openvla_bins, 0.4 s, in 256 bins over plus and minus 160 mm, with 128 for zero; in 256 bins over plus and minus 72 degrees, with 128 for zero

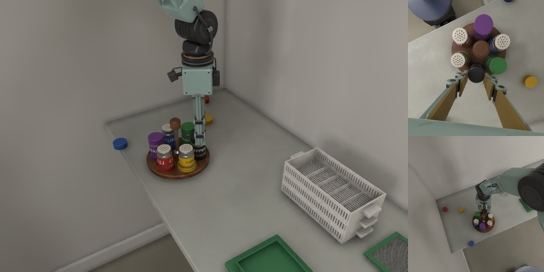R -11 -10 1049, 3 82 57, 2 -57 82, 49. Camera 694, -3 -82 -57

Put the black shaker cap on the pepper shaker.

128 135 133 128 128 128 57
